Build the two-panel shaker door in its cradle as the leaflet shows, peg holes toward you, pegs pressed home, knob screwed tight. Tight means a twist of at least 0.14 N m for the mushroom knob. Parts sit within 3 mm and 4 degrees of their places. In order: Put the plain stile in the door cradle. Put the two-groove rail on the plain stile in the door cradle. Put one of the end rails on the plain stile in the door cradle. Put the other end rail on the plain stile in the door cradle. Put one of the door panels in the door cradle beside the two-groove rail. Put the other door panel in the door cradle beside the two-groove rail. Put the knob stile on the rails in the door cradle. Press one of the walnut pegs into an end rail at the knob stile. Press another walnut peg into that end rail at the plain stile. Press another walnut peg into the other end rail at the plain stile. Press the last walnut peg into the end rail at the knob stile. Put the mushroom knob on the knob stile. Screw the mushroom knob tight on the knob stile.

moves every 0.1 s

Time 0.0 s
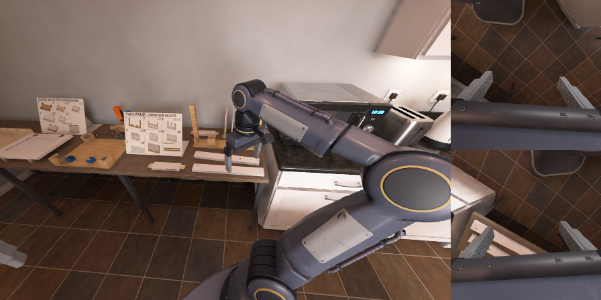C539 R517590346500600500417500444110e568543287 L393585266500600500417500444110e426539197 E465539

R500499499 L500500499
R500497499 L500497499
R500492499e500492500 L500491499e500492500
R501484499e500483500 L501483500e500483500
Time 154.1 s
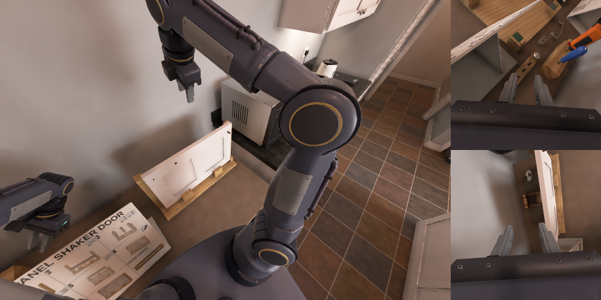C549 R471561364487593534555535424042e536533298 L346647272464569437407470521027e391555252 E471549

L471544473481503488500
L475548474482502488500
L479549478483502489500
L484549483487501491500
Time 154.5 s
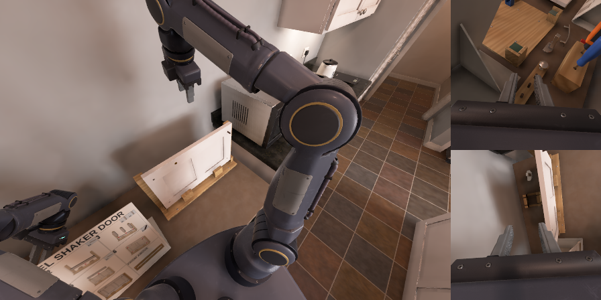C549 R471561364487593534555535424042e536533298 L337665263472558423405490528027e380574261 E471549

L489548488491501494500
L494540492495500496500
L497530496497500498500e492531506
L499517498
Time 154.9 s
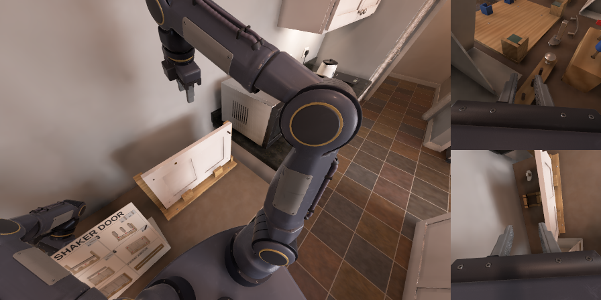C549 R471561364487593534555535424042e536533298 L333682260476551418404500528027e375591266 E471549

hold
hold
L501499500
L501501500
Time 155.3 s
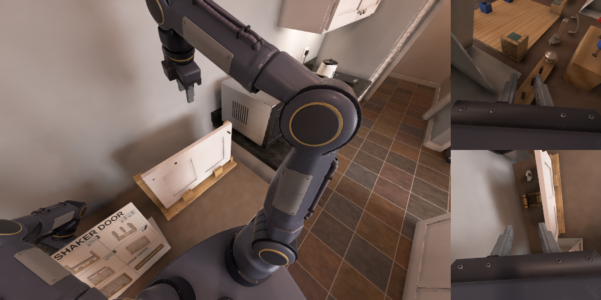C549 R471561364487593534555535424042e536533298 L333684260475551418404500529027e374592266 E471549

L501507500
L501513500
L501517499
L501518499
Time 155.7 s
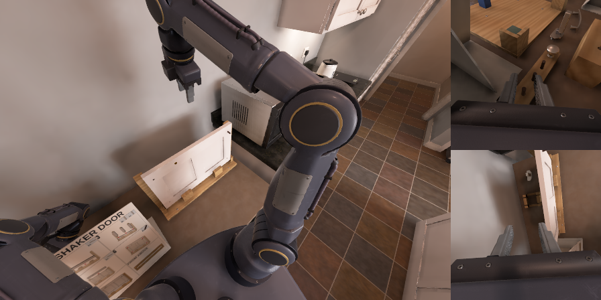C549 R471561364487593534555535424042e536533298 L333688260475551418404500529027e374596267 E471549

L501516499
L501513500
L501507499
L501502499
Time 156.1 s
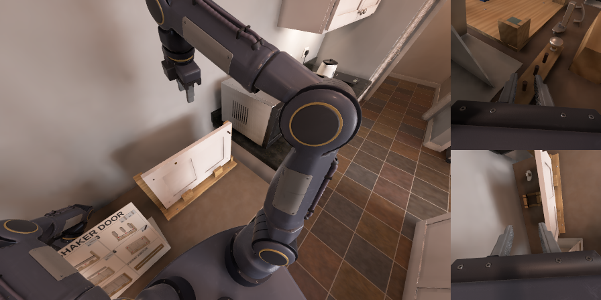C549 R471561364487593534555535424042e536533298 L333694260475551418404500529027e373601269 E471549

hold
L501499500500500500473
hold
hold
hold
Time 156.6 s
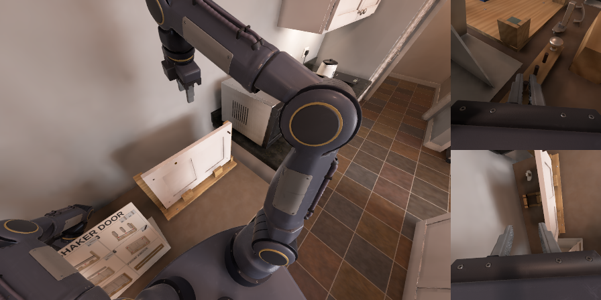C549 R471561364487593534555535424042e536533298 L333694260475551418404500529007e373601269 E471549

hold
hold
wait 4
L502498500
hold
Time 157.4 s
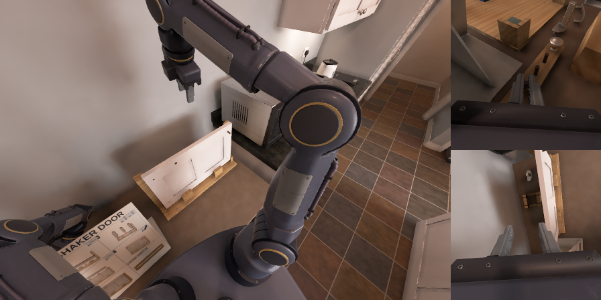C549 R471561364487593534555535424042e536533298 L333694260475551418404500529007e373601269 E471549

hold
hold
L501489499
L502476499
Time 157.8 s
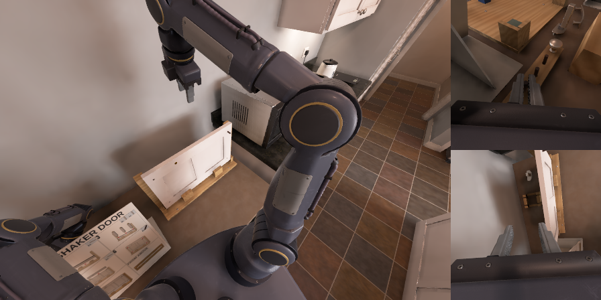C549 R471561364487593534555535424042e537533298 L333691260475551418404500529007e374600269 E471549

L502463500501500500500
L503454501502500501500e504464488
L505445502504499502500
L509439504506498503500
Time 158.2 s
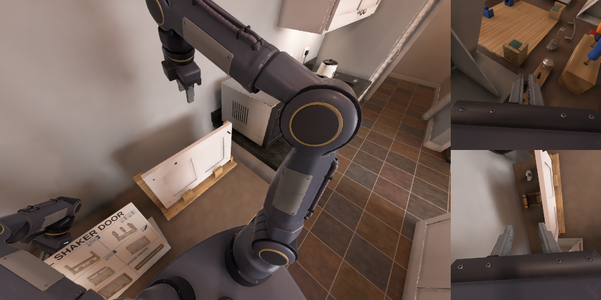C549 R471561364487593534555535424042e537533298 L334675260475554420404498529007e376584263 E471549

L515438507510497504500
L521440510514497505500
L528443513516496506500
L534447516516495506500
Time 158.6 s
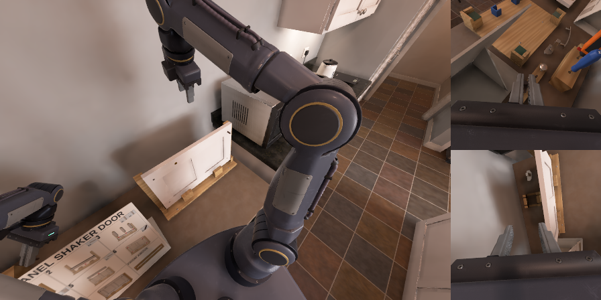C549 R471561364487593534555535424042e536533298 L342651264473566430404486524007e385561253 E471549

L541453519517494505500
L546459522517493504500
L551467523517493504500
L554473524516493504500e524480479
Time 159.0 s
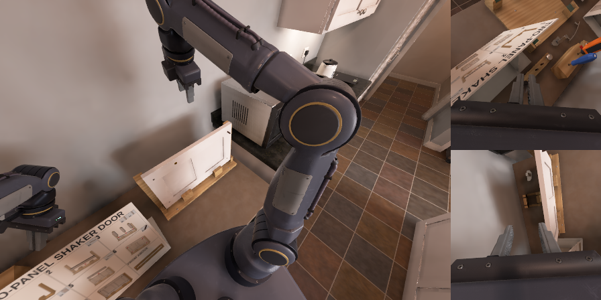C549 R471561364487593534555535424042e536533298 L362632274474581447404474509007e398546242 E471549

L558478526517493503500e521483481
L560483527517493503500
L561489528517492502500
L562495527517492501500
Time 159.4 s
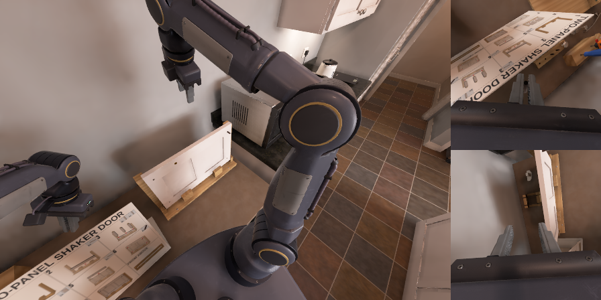C549 R471561364487593534555535424042e536533298 L383627283474589462405470495007e406540235 E471549

L562498528517492500500
L561501528517492500500
L563504529517492500500
L562506529517492499500
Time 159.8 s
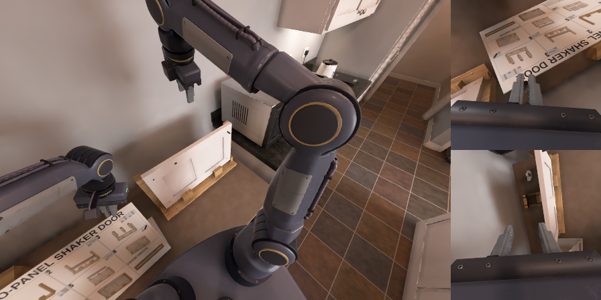C549 R471561364487593534555535424042e536533298 L412627296476596484407473475007e411538235 E471549

L561509529517491498500
L560511529517491498500
L561513530517491497500
L561514531517492496500e507504532
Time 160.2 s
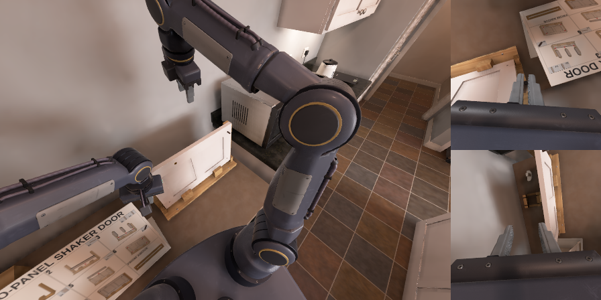C549 R471561364487593534555535424042e536533298 L436631308480598505411484458007e414537243 E471549

L559516530517492496500
L558517531517492496500
L559519532517492495500
L558519532516492494500
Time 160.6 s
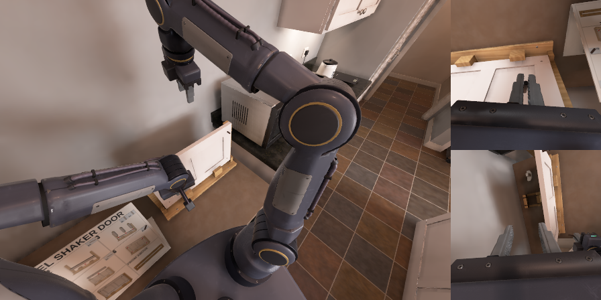C549 R471561364487593534555535424042e536533298 L460639320484596525416500446007e421539258 E471549

L557521533516492494500
L555522533516492493500e540511538
L554524534517493493500e544514536
L552524535517493492500e548517533
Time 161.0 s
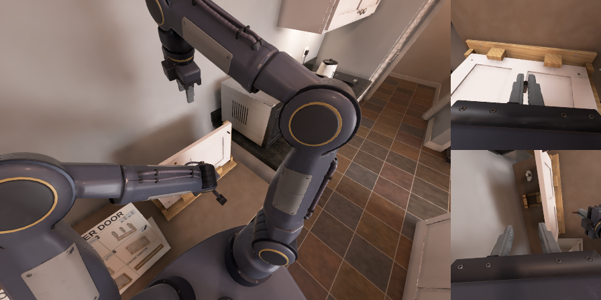C549 R471561364487593534555535424042e536533298 L482648334488589544423520439007e437543273 E471549

L552526537516493492500
L550527538516493491500
L547529540515494491500
L544530542514495492500
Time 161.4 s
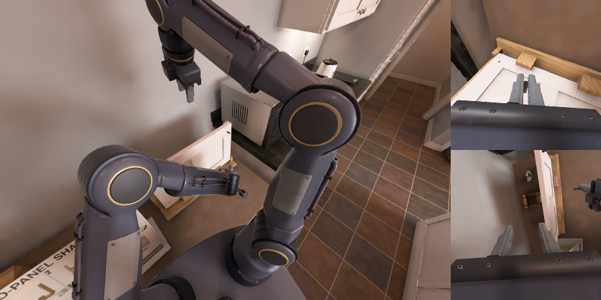C549 R471561364487593534555535424042e535533298 L500657347493581558432539438007e459552284 E471549

L539532544510496494500
L535535547507498496500
L526536549505499498500
L518537550503500499500
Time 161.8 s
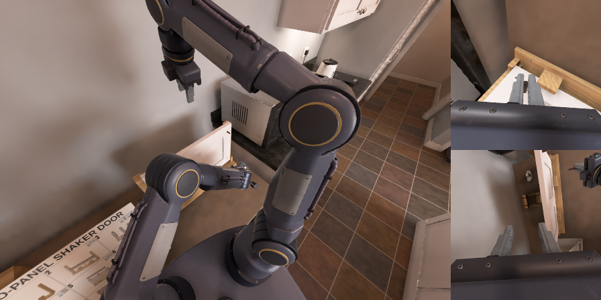C549 R471561364487593534555535424042e535533298 L515673368495575566437549440007e473571295 E471549

L507534549
L499530546
L493523537
L492517527
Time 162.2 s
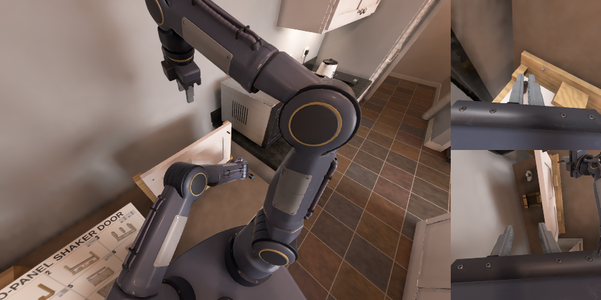C549 R471561364487593534555535424042e535533298 L516684385496575567437550440007e475589303 E471549

L494509515
hold
hold
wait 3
L498500499
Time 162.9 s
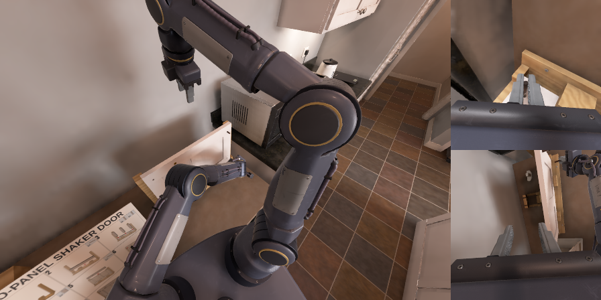C549 R471561364487593534555535424042e536533298 L515686388496574567437550441007e474593304 E471549

hold
hold
hold
L497499501e494503503
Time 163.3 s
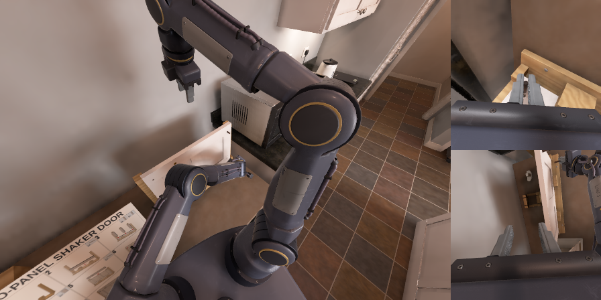C549 R471561364487593534555535424042e536533298 L514686388496574567437550441007e474593304 E471549

L494499503
L492499505
L493499504
L496499502
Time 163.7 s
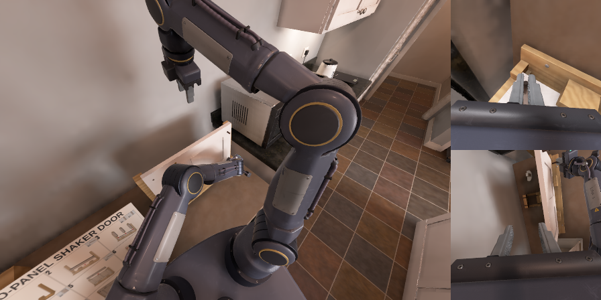C549 R471561364487593534555535424042e536533298 L512686390496574567437550440007e472594306 E471549

L498499500
hold
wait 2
L499499500
L498499501500500499500
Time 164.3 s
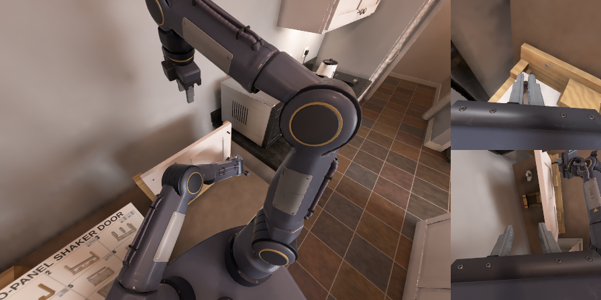C549 R471561364487593534555535424042e536533298 L511686391496574567437550440007e471595306 E471549

L497499502
L497499503
L497499503
L496499502
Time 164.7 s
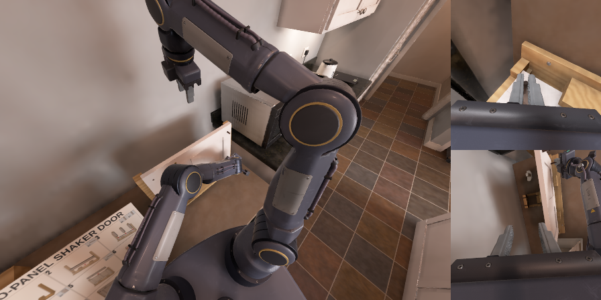C549 R471561364487593534555535424042e536533298 L510686392496574567437550440007e470595306 E471549

L495498502
L494498503
L494499503
L496499502
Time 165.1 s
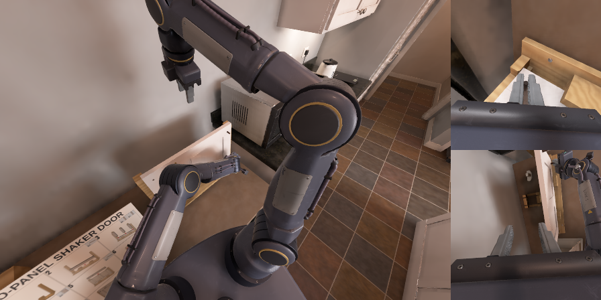C549 R471561364487593534555535424042e536533298 L509686394497574567437550441007e469596307 E471549

L497499501
hold
hold
L499499499
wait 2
L498499499
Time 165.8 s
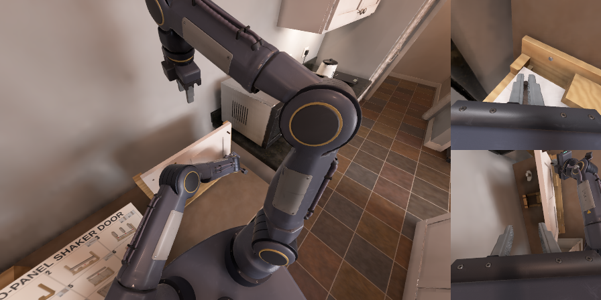C549 R471561364487593534555535424042e536533298 L508686394496574567437550441007e469596307 E471549

L498499500
L497499501
L497499501
L496499502
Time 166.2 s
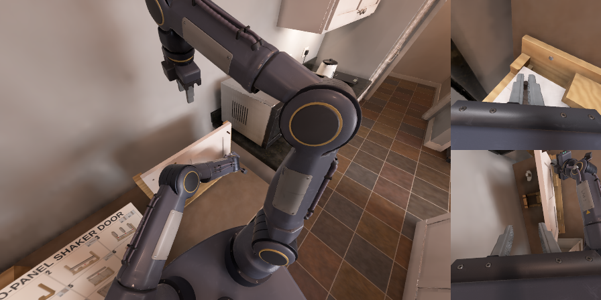C549 R471561364487593534555535424042e535533298 L508686395497574567437550441007e468596307 E471549

L495499502
L494499503
L494499504
L493499505
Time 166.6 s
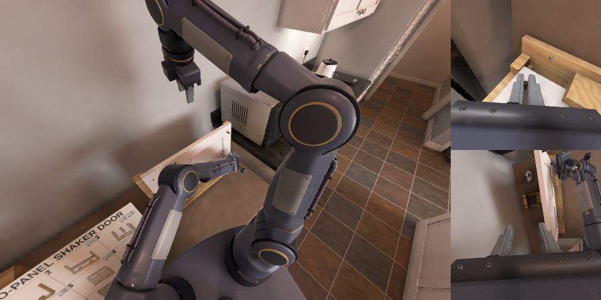C549 R471561364487593534555535424042e535533298 L508686395497575566437550441007e468596308 E471549

L492499505501499501500
L491498505
hold
hold
L496498501501499501517
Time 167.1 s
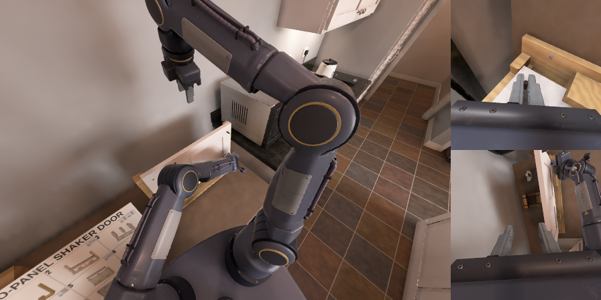C549 R471561364487593534555535424042e535533298 L507686395497575566437550441007e467597308 E471549

L498498498
L499498498
hold
hold
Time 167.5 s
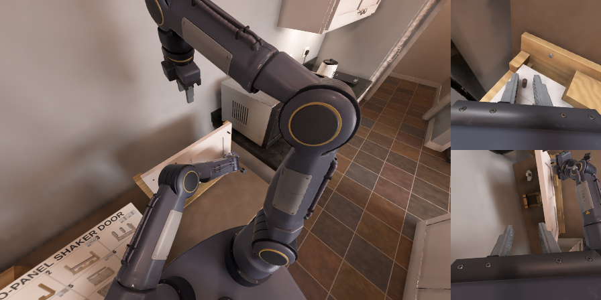C549 R471561364487593534555535424042e536533298 L507686395496574567437550441024e468596307 E471549

hold
L500499498
L501498497
L504494490
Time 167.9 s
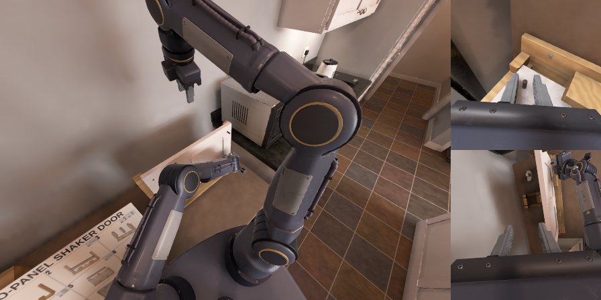C549 R471561364487593534555535424042e536533298 L507686395496574567437550441024e469596307 E471549

L508489481500500500503
L513483470
L515477462
L509469454
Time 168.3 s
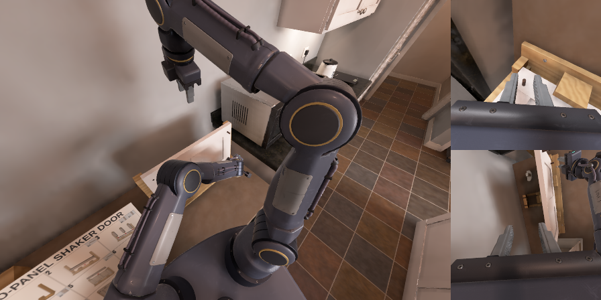C549 R471561364487593534555535424042e536533298 L512680384496574567437550441027e472585303 E471549

L499463451e495451477
L487459450499500501500e484448475
L477459451498501502500
L468461455495502503500
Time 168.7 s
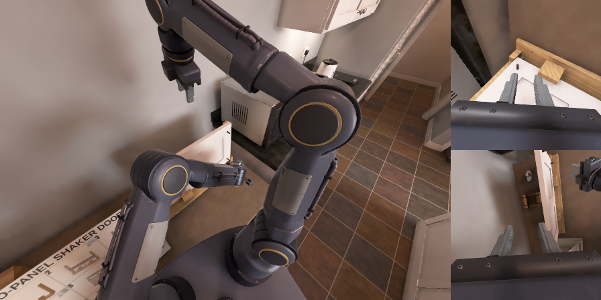C549 R471561364487593534555535424042e535533298 L508664365496575566436549441027e467564292 E471549

L461464457491504505500
L455467459488505507500
L454470461487506508500
L451471462486507508500
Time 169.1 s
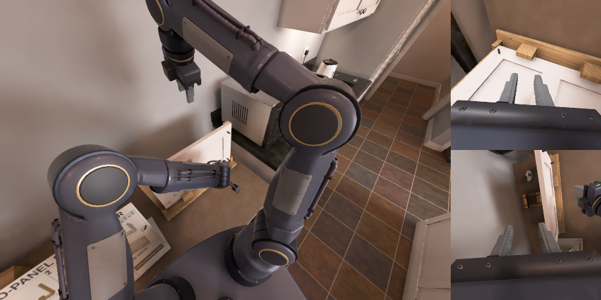C549 R471561364487593534555535424042e536533298 L491650348493583556428535440027e449548281 E471549

L449474463486508508500e447482470
L447476464486508507500e448487468
L445477464485508507500
L444478465485509507500
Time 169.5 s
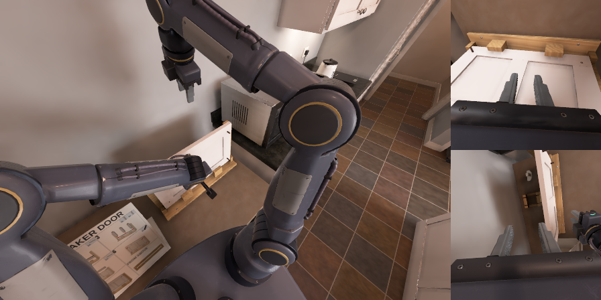C549 R471561364487593534555535424042e536533298 L470640334490591540419516443027e428541267 E471549

L444480465485509506500
L442482465485509505500
L442484466485509504500
L442485467484509504500
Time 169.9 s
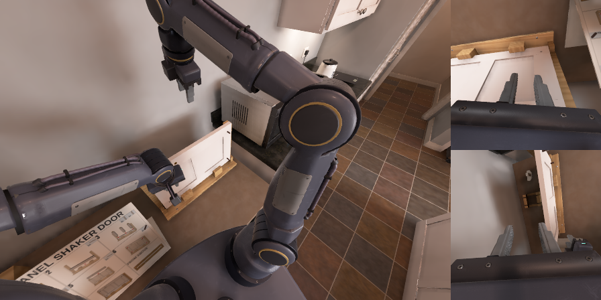C549 R471561364487593534555535424042e536533298 L447633321487596523412499453027e416538250 E471549

L441486467484509504500
L441488467485509503500
L440490466485509503500
L441492466485509502500
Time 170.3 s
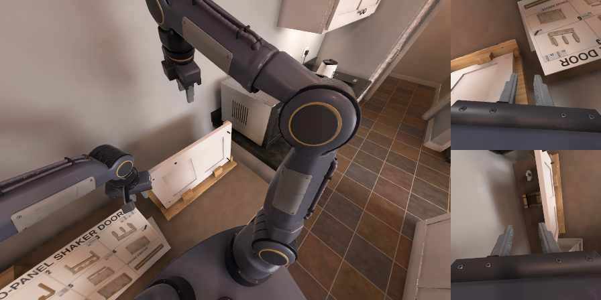C549 R471561364487593534555535424042e536533298 L426628310485599507408488464027e412537237 E471549

L440493466484510502500
L440495467485509501500
L439497467485509501500
L439500467485509500500
